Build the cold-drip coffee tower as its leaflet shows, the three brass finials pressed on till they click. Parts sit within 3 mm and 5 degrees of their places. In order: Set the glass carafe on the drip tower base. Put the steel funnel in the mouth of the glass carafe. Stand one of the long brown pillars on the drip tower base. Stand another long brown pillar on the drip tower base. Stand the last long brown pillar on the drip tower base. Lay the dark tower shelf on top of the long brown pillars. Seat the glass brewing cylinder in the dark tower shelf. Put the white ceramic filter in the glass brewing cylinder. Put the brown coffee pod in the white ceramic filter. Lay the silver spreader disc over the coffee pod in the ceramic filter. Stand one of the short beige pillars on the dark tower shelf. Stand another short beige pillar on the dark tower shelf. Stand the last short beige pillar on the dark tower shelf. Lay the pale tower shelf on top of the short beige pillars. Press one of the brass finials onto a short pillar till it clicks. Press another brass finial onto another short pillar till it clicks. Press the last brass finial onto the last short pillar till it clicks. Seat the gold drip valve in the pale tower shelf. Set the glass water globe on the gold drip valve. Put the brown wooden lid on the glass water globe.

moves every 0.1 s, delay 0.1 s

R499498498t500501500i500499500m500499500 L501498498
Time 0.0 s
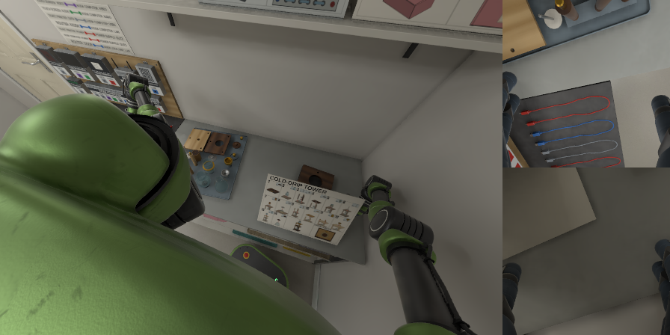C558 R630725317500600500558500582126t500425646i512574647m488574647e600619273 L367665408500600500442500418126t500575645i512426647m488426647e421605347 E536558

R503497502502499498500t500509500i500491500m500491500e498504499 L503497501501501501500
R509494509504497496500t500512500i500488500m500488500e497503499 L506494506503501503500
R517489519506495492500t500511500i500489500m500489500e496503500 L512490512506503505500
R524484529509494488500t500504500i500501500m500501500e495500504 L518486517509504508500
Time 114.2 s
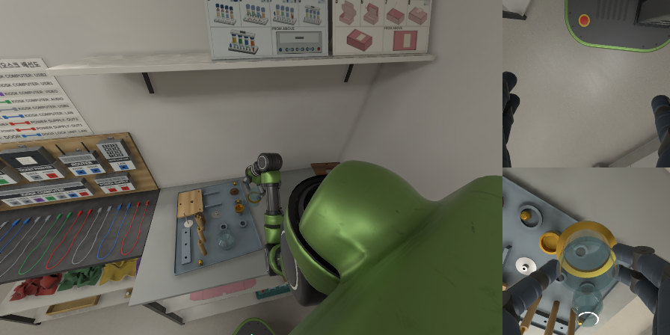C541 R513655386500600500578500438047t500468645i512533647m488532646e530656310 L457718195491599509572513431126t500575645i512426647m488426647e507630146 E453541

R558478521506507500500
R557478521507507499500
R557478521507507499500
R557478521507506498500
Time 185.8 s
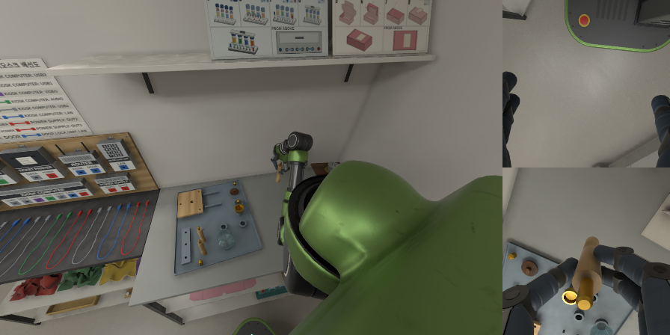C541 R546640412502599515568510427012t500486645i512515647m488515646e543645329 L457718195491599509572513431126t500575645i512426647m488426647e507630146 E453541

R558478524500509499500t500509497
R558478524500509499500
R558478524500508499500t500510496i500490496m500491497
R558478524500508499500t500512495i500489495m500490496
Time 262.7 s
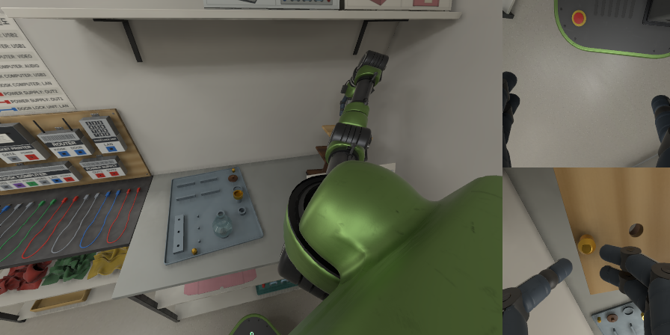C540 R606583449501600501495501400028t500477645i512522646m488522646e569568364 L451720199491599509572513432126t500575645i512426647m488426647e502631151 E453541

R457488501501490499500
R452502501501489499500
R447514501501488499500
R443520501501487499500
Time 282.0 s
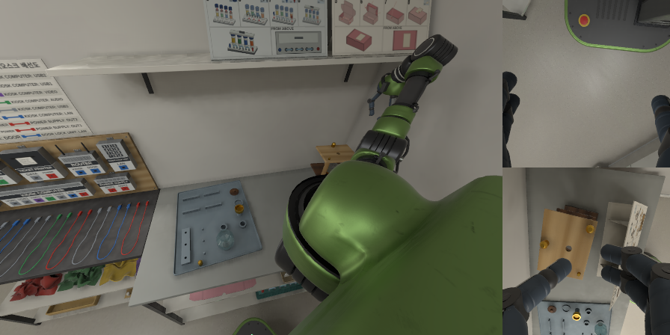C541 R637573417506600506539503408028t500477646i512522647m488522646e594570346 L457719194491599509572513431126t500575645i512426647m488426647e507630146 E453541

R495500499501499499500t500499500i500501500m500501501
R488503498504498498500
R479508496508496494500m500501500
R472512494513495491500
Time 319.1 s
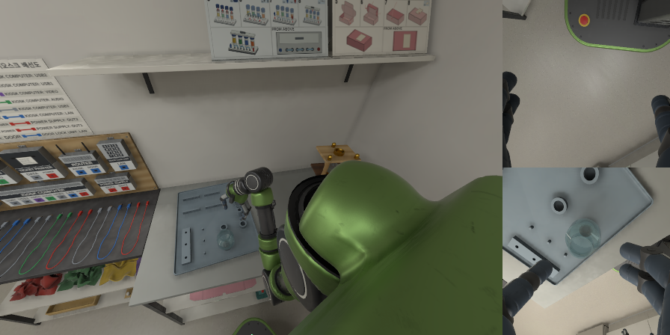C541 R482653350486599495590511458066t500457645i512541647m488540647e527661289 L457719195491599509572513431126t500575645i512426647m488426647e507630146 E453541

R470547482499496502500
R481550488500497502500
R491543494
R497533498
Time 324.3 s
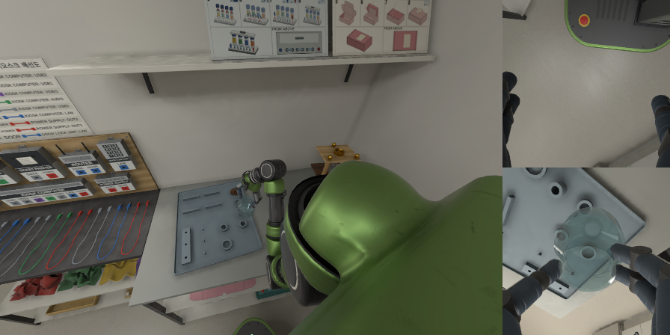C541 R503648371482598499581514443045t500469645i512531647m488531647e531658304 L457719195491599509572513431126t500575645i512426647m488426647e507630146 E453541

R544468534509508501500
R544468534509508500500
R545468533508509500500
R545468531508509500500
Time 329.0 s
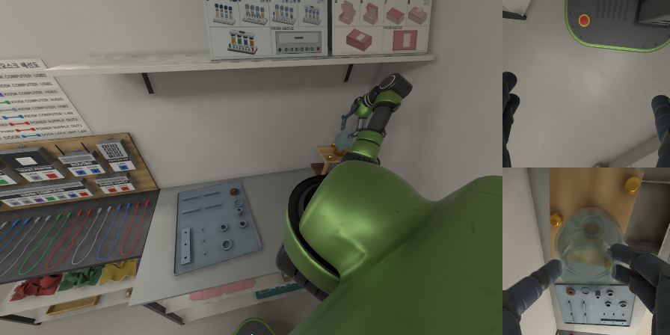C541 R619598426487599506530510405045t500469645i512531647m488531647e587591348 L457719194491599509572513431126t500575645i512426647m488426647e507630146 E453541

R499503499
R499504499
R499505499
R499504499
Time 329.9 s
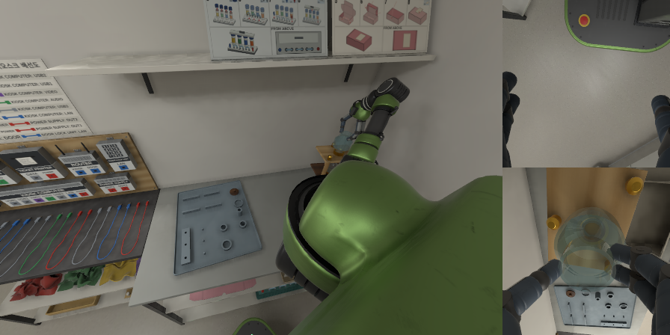C541 R619601426487599506530510405045t500469645i512531647m488531647e587593348 L457719194491599509572513431126t500575645i512426647m488426647e507630146 E453541

hold
R499501499t500507499i500493499m500493499
Rt500501500i500499500m500500501
Rt500498500i500502500m500502500
Rt500497500i500503500m500503500
Rt500497500i500504500m500504500
Rt500493500i500508500m500507500
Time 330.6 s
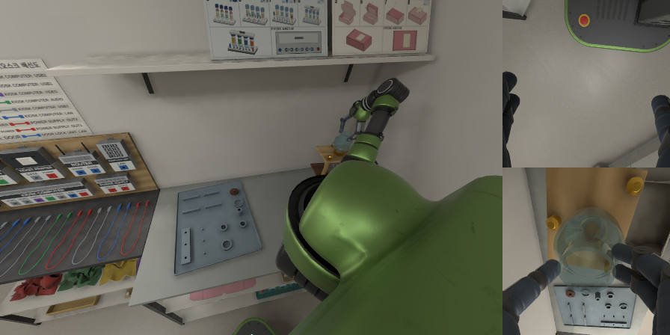C541 R619601427487599506530510405051t500466645i512533647m488534647e587593348 L457719195491599509572513431126t500575645i512426647m488426647e507630146 E453541

R499498499
Ri500505500
hold
hold
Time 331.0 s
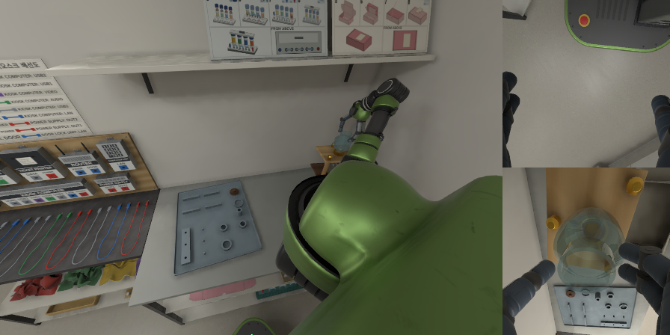C541 R619601426487599506530510405063t500460645i512540647m488540647e587593348 L457719194491599509572513431126t500575645i512426647m488426647e507630146 E453541

R499494499
R499484499
R498473499
R496463498
R489463496t500508501i500492500m500492500
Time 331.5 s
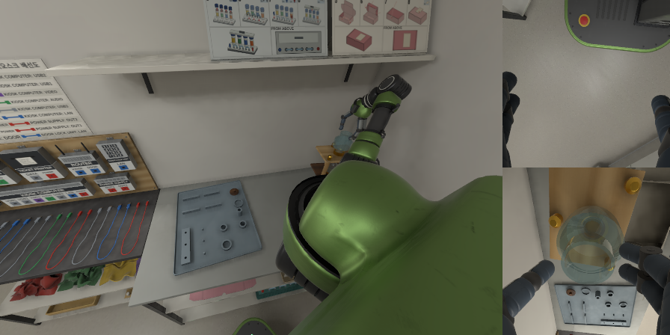C541 R619596426487599507530510405063t500460645i512540647m488540647e587588348 L457719194491599509572513431126t500575645i512426647m488426647e507630146 E453541

R479468494500498500500t500512501i500488500m500488500
R469482493500497500500t500512501i500488500m500488500
R463499492500497500500t500503499i500498499m500498499
R460515491501497500500t500512497i500491498m500490498
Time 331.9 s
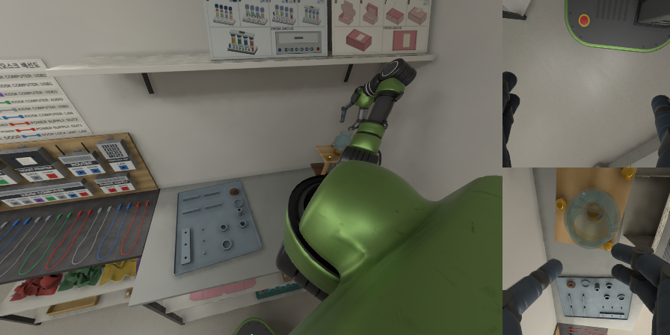C541 R611586425487599506532510406042t500471646i512530647m488530647e584589351 L457719195491599509572513431126t500575645i512426647m488426647e507630146 E453541

R457525490503497499500t500504499i500497499m500497499
R453531489504496498500t500512497i500490498m500490498
R450534488505496498500t500498501i500499501m500500501
R448535488504495499500t500503500i500497500m500497500
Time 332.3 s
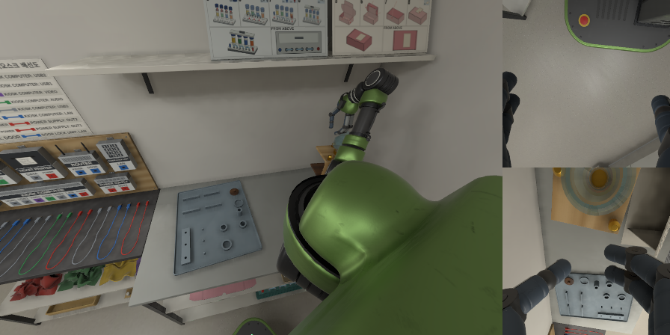C541 R596595422489599510535513407028t500479644i512524645m488523645e576607349 L457719194491599509572513431126t500575645i512426647m488426647e507630146 E453541

R447536488502495500500t500494502i500502501m500502501
R448536489500495501500t500496501
R448537490498495502500
R448537491496495502500
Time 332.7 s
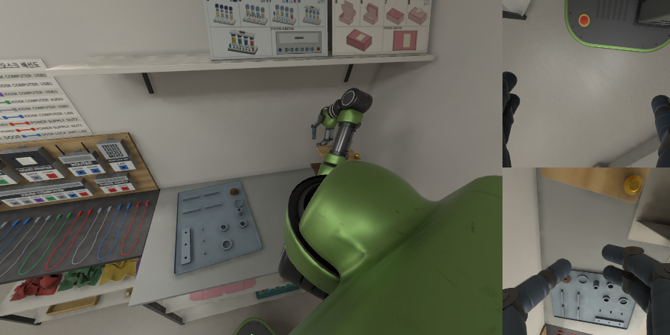C541 R578608418489599512541516410032t500475645i512524646m488524646e565622345 L457719195491599509572513431126t500575645i512426647m488426647e507630146 E453541

R447537493494495503500
R447536495494496502500
R447536496496496501500
R447536497498496501500
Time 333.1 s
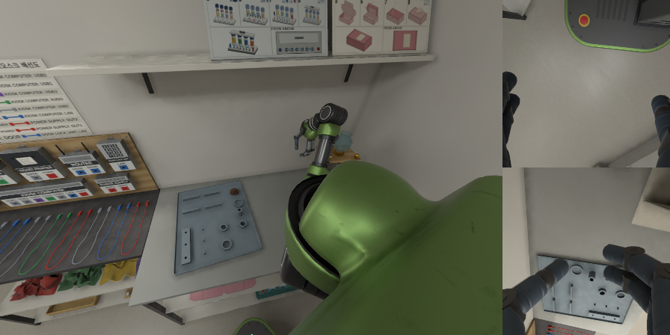C541 R560621416486599505545511412033t500474645i512524646m488524646e554632341 L457719195491599509572513431126t500575645i512426647m488426647e507630146 E453541

R448537499500495501500
R448537501500495501500
R448537503500495500500
R448537504500496500500
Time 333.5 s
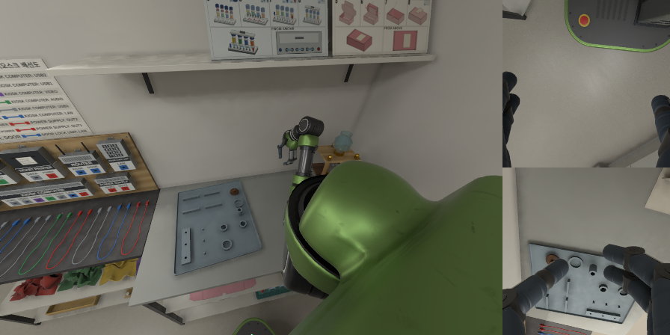C541 R541634416485599504550511414033t500474645i512524646m488524646e544639336 L457719194491599509572513431126t500575645i512426647m488426647e507630146 E453541

R447537505501496501500
R448537507501496501500
R448536509501495501500
R449536511500495500500
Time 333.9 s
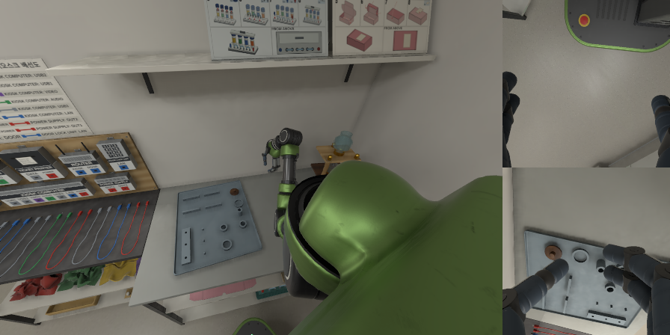C541 R523648419484599503555511417034t500474645i512524646m488524646e535644332 L457719195491599509572513431126t500575645i512426647m488426647e507630146 E453541

R448536512500495500500
R449536512501496500500
R449536512501496501500
R449536512501496501500
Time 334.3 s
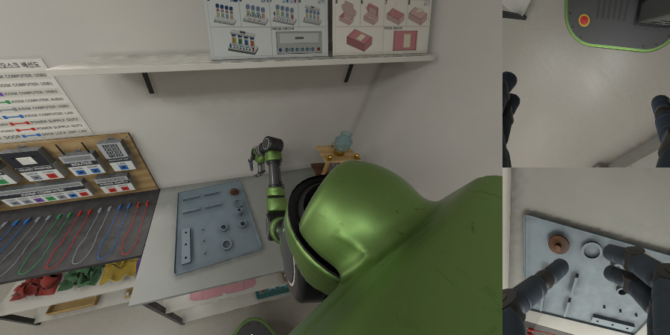C541 R505661424484599502559511420034t500474645i512524646m488524646e528644331 L457719195491599509572513431126t500575645i512426647m488426647e507630146 E453541

R449535513501496501500
R450536513501496501500
R452538512501495501500
R459541510501496501500
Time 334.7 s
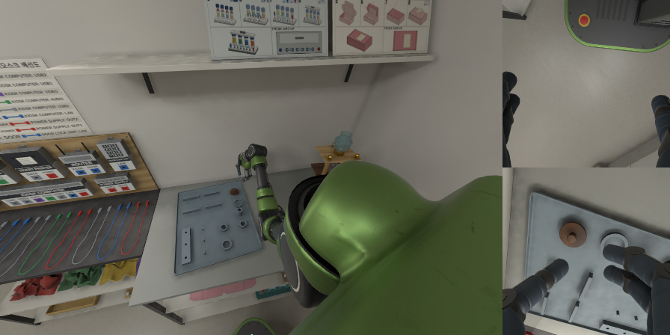C541 R487674429483599501563511424034t500474645i512524646m488524646e521642333 L457719195491599509572513431126t500575645i512426647m488426647e507630146 E453541

R470544507501497500500
R482541505501498500500
R492534502
R498522500
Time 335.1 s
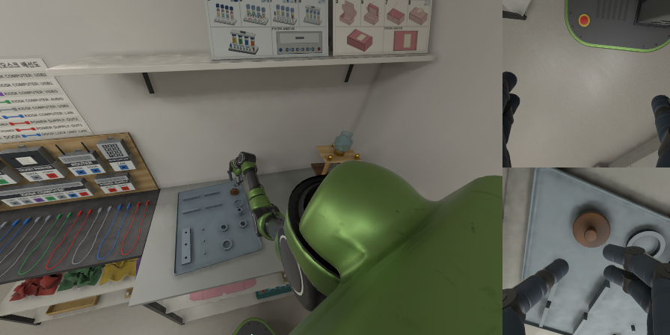C541 R477690432483599500567511426034t500474645i512524646m488524646e518640335 L457719194491599509572512431126t500575645i512426647m488426647e507630146 E453541

R500511499
hold
hold
hold
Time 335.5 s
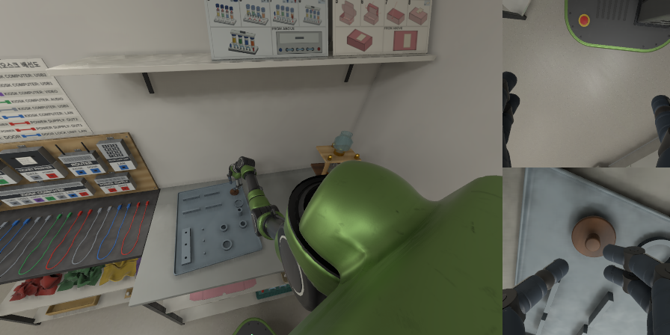C541 R476694432483599500567512426034t500474645i512524646m488524646e518640335 L457719194491599509572512431126t500575645i512426647m488426647e507630146 E453541

hold
hold
R501498499
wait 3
R501506498
R501514499
R501520499
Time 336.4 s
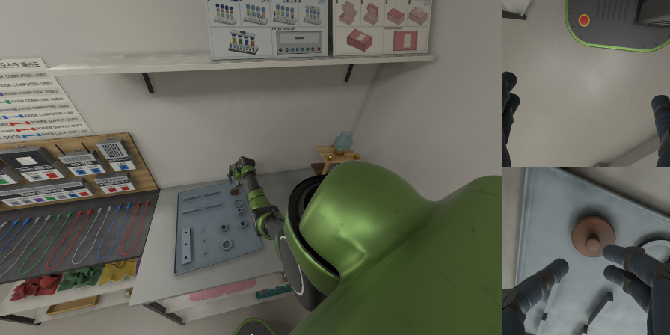C541 R477695432483599500567512426034t500474645i512524646m488524646e518640334 L457719195491599509572512431126t500575645i512426647m488426647e507630146 E453541

R500521499
R500519499
R500515498
R500508499
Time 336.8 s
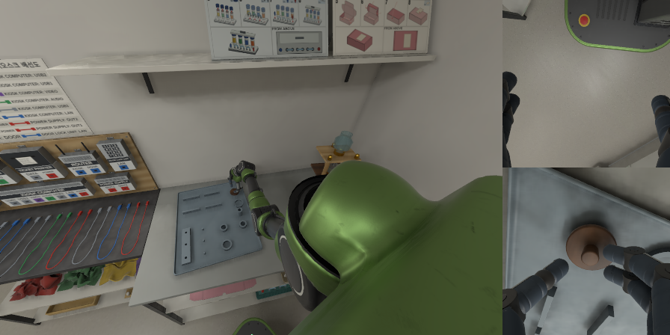C541 R477703432483599500567512426034t500474645i512524646m488524646e518639335 L457719195491599509572512431126t500575645i512426647m488426647e507630146 E453541

hold
hold
Rt500504500i500497500m500497500
Rt500511500i500489500m500489500
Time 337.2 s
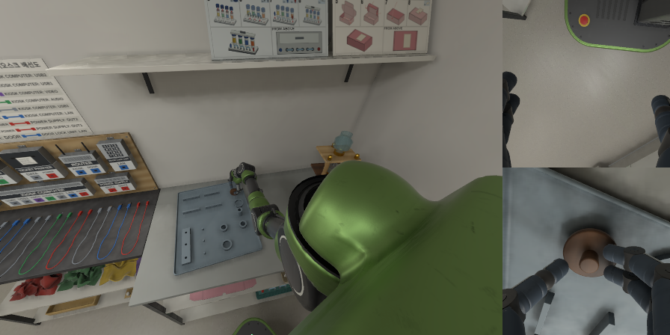C541 R477704432483599500567512426034t500474645i512524646m488524646e518639335 L457719195491599509572513431126t500575645i512426647m488426647e507630146 E453541

Rt500511500
Rt500511500i500489500m500489500
Rt500502500i500499500m500499500
Rt500505498i500497499m500497499
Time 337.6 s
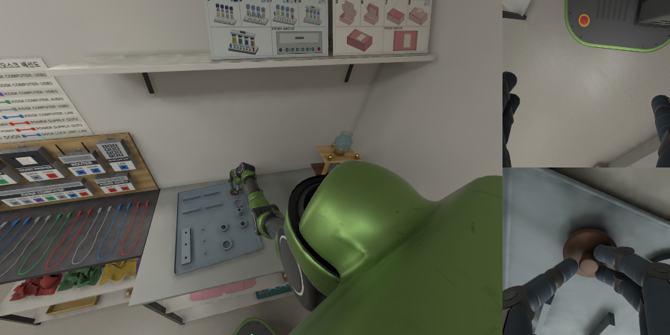C541 R477704432483599500567512426013t500485646i512515647m488514647e518639335 L457719195491599509572512431126t500575645i512426647m488426647e507630146 E453541

Rt500508496i500494497m500494497
Rt500510496i500493497m500492497
Ri500492497
hold
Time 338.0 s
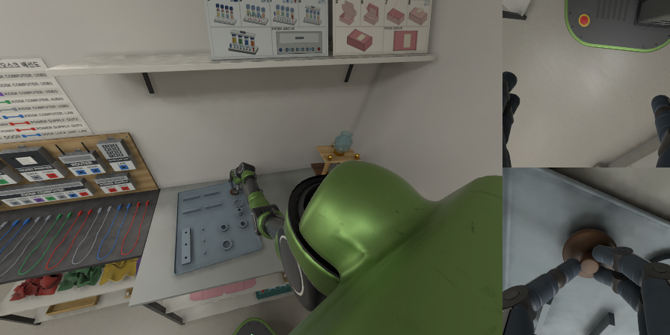C541 R477704432483599500567512426010t500487644i512514646m488513646e518639335 L457719195491599509572512431126t500575645i512426647m488426647e507630146 E453541

hold
R500488499
R500475499
R500458499
R501447498
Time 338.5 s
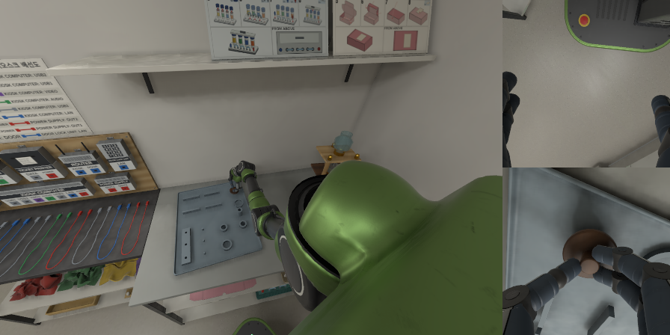C541 R477698432483599501567512426010t500487644i512514646m488513646e518640334 L457719194491599508572512431126t500575645i512426647m488426647e507630146 E453541

R502438498
R504434498
R508432497500501500500
R513433496500502500500
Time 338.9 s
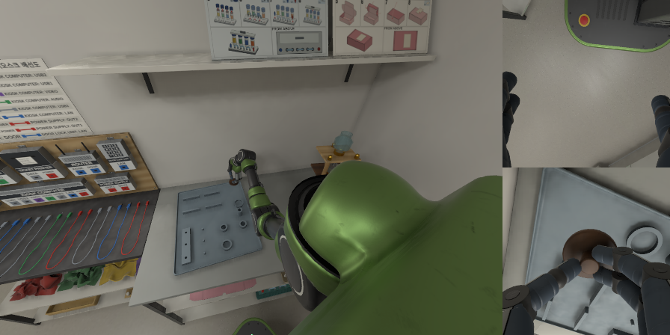C541 R478676431483599501566512426010t500487644i512514646m488513646e518639335 L457719195491599508572512431126t500575645i512426647m488426647e507630146 E453541

R521435493499503500500
R528438491499504500500
R536443489499505500500
R542448487499506500500
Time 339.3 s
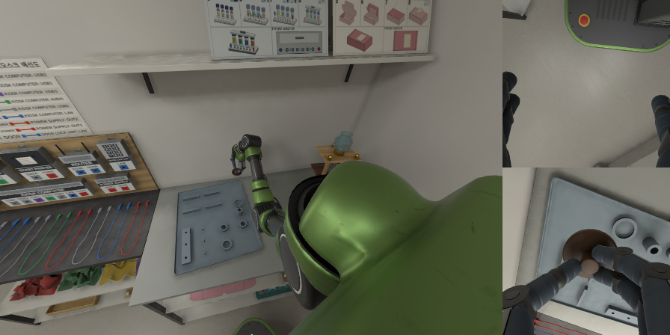C541 R487654429483598502563512423010t500487644i512514646m488513646e521638338 L457719194491599508572512431126t500575645i512426647m488426647e507630146 E453541

R548454486499507500500
R552458485499508499500
R556463484499507499500
R557466483499506499500
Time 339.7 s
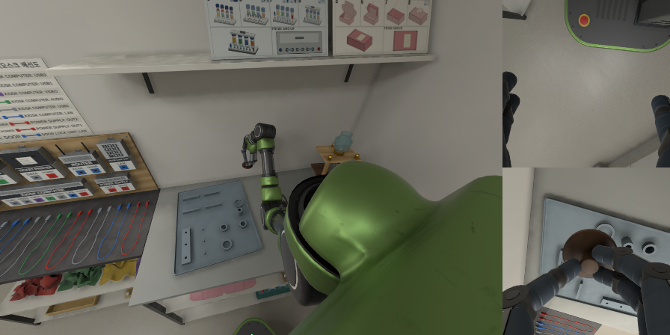C541 R504639424483599503556512418010t500487644i512514646m488513646e528637339 L457719195491599509572512431126t500575645i512426647m488426647e507630146 E453541

R559468484499506500500
R559468485500506500500
R560468487500506500500
R559468488500505499500
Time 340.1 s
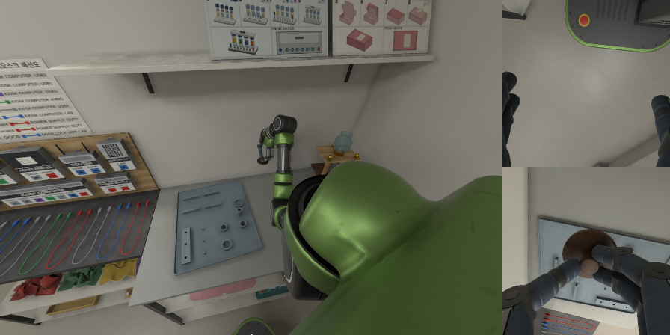C541 R525628419483599504549512414010t500487644i512514646m488513646e538636341 L457719195491599509572513431126t500575645i512426647m488426647e507630146 E453541

R559467490500505499500
R559467492501505499500
R559468494504506499500
R560468496506506499500
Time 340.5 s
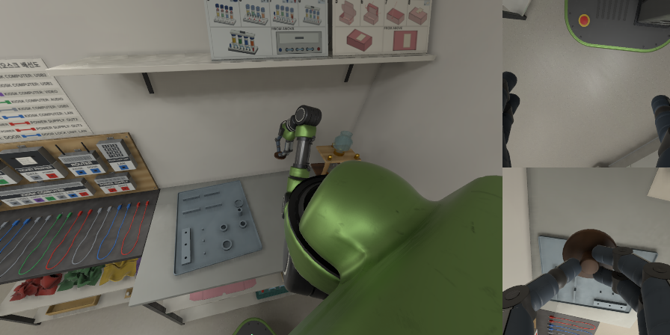C541 R546617416484599507544513411010t500487644i512514646m488513646e549631344 L457719195491599509572513431126t500575645i512426647m488426647e507630146 E453541

R559468499507506498500
R559468501506506498500
R559468503504505498500
R559468505502505499500
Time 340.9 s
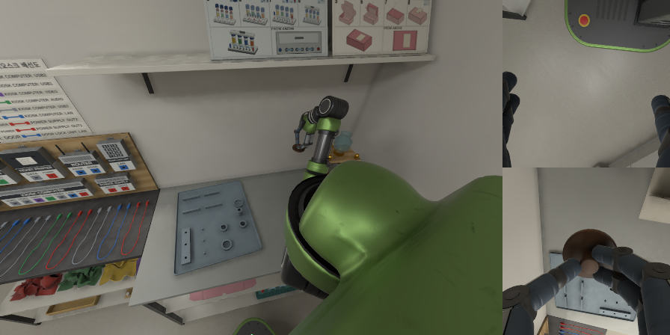C541 R567606417487598515538519409010t500487644i512514646m488513646e561624345 L457719195491599509572513431126t500575645i512426647m488426647e507630146 E453541

R559468508500506499500
R559468510497506500500
R559468511494506501500
R558468512493506502500
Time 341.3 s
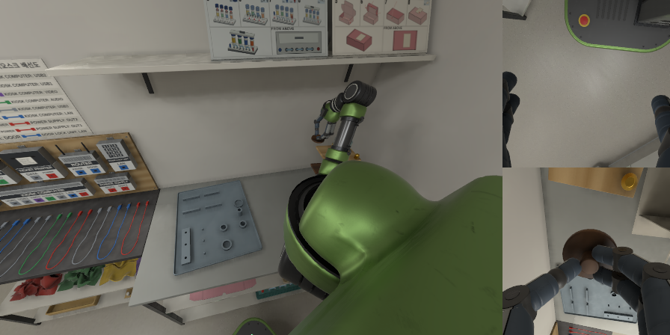C541 R588595420487598513531516406010t500487644i512514646m488513646e573609349 L457719195491599509572513431126t500575645i512426647m488426647e507630146 E453541

R557468512493506502500
R555469511495505501500
R550473510497505501500
R543481508499504500500
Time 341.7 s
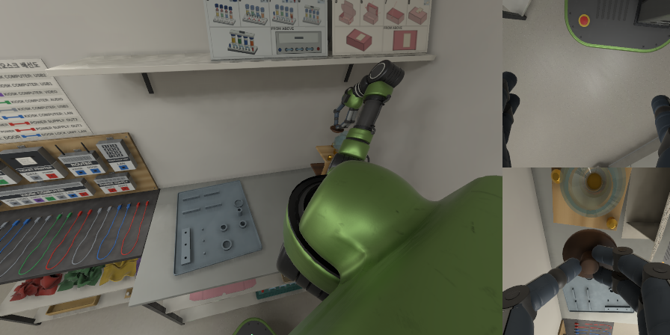C541 R608584424485599506525509404010t500487644i512514646m488513646e584589351 L457719194491599509572513431126t500575645i512426647m488426647e507630146 E453541

R535495507500504499500
R527509505501503499500
R517519504
R508522502
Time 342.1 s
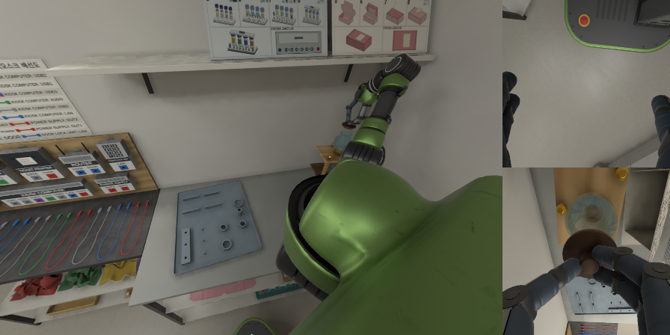C541 R619586426486599506521509403010t500487644i512514646m488513646e588582350 L457719195491599509572513431126t500575645i512426647m488426647e507630146 E453541

R501516500
hold
hold
hold
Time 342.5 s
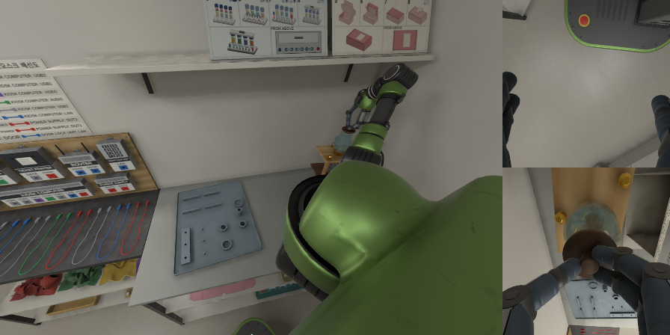C541 R619590426486599507521510403010t500487644i512514646m488513646e588585349 L457719194491599509572513431126t500575645i512426647m488426647e507630146 E453541

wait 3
R499500500
R498500500
Rt500507498i500491497m500493498
R498499499
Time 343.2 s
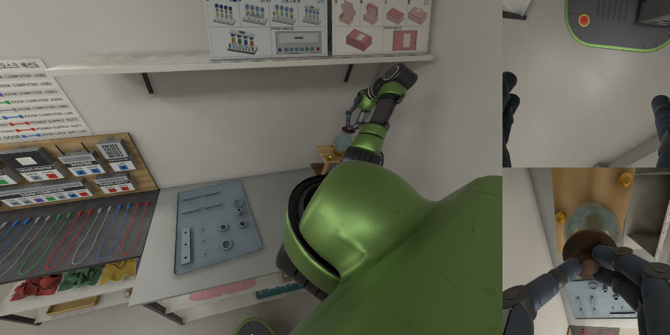C541 R619590427486599507521510403010t500487644i512514646m488513646e587585349 L457719194491599509572513431126t500575645i512426647m488426647e507630146 E453541

hold
hold
hold
R499500499499500499500
R498502499
